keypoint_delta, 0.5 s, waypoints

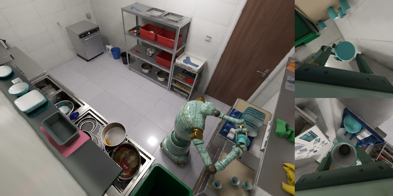R 986 1435 586, 70 46 54, -65 73 22, 72. L 1018 1445 648, -35 1 -94, 69 -67 -27, 78. Base. Camera 2499, 1 76 65, 100 -1 0

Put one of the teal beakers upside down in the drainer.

R500500500493507503507492498 L493501481 B500500500
